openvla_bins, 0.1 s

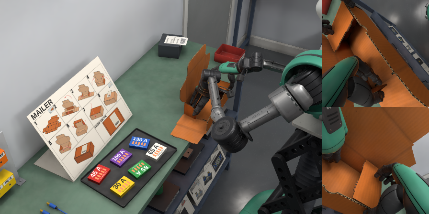R 273 -106 1796, -12 62 78, -83 -49 26, 78, tips 13 1 124, 21 95 125, 3 93 124, -12 90 122, -27 91 108. L 152 20 1709, -45 81 37, -32 24 -91, 37, tips 15 -25 125, 21 -50 126, 2 -103 125, -13 -81 122, -28 -73 109. Base. Camera 2043, -1 -76 -65

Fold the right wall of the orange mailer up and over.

128 128 128 128 128 128 162 128 129 127 128 128 128 128 128 128 128 128 128 128 128 128 128 128 125 128 128 128 88 128 128 128 128 128 128 129 132 128 128 126 128 128 128 128 128 128 128
